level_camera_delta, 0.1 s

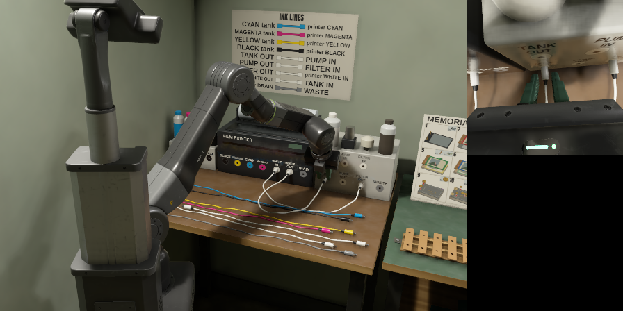R 313 667 1484, 21 86 46, 91 0 -41, 21. Camera 737, 0 37 93, 100 0 0

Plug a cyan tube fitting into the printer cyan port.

R498477472499511501494
